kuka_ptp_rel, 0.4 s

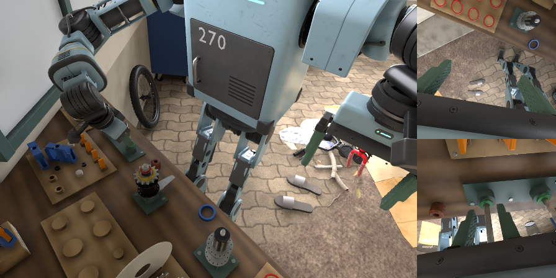R joints 67 35 -82 97 86 -96 60, 340 -167 888, -40 -1 -91, 3 -100 0, 34. L joints -10 107 27 126 109 -88 42, 306 380 1149, 0 0 -100, 0 -100 0, 110. Torso joints 519. Base. Camera 626 336 1427, -60 -40 -69, -62 78 8

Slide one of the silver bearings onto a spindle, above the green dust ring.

R: PTP_REL {A1 2.37, A2 3.89, A3 0.31, A4 -4.34, A5 1.67, A6 -1.13, A7 -8.04}
L: PTP_REL {A1 -0.08, A2 0.06, A3 -0.02, A4 0.08, A5 0.01, A6 0.08, A7 0.09}
